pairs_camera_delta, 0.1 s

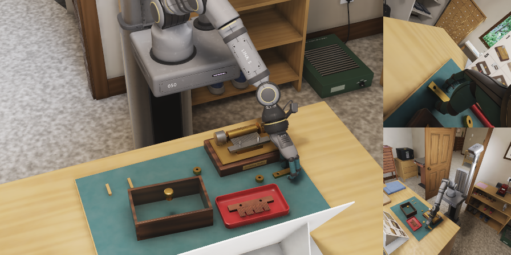R 258 114 1708, 3 76 65, 38 59 -71, 31, tips 13 18 104, 20 61 105, 5 61 105. Base. Camera 1221, -3 -76 -65

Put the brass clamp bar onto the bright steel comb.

position x=+0 y=+1 z=+1 grip=-7 thumb thumb_x=+0 thumb_y=+4 thumb_z=+0 index index_x=+0 index_y=-5 index_z=+0 middle middle_x=+0 middle_y=-4 middle_z=+0
